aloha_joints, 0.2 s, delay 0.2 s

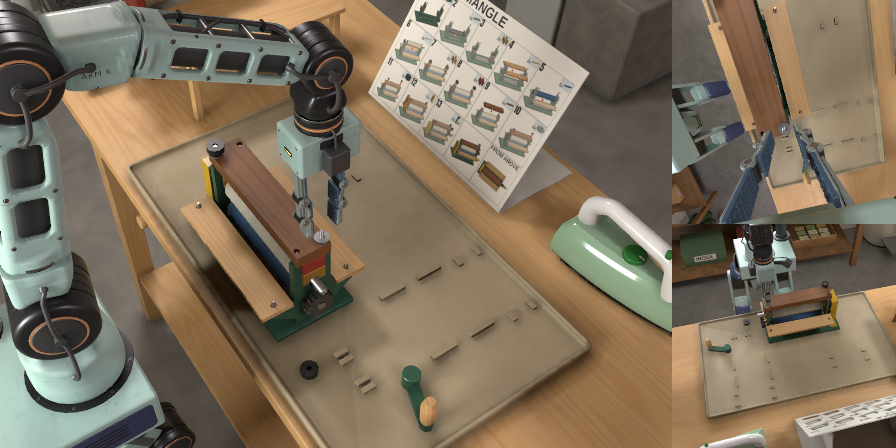R joints 11 3 6 112 -1 66 -95, 412 -38 246, 0 0 -100, 100 -1 0, 36. Torso joints 368. Base. Camera -9 -695 1112, 37 55 -75, 83 -56 0
[0.195, 0.048, 0.102, 1.951, -0.011, 1.144, -1.652, 0.26, 0.368, 0.000, 0.000, 0.000]

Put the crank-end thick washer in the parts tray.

[0.194, 0.059, 0.101, 1.972, -0.011, 1.112, -1.652, 0.26, 0.368, 0.000, 0.000, 0.000]
